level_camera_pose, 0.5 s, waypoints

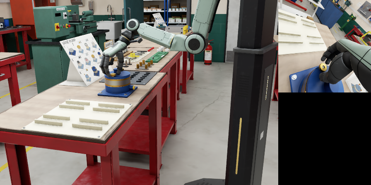R -144 370 1526, -5 100 -2, -90 -5 -44, 38, tips 12 27 149, 31 85 150, 8 84 150, -13 49 79. Base. Camera 490, -1 30 95, 100 2 0
R464593632495600498410495456038t500500500i500500500m500500500r500500500 B500500500

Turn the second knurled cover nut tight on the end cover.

R464594632495600497412495453037t508501500
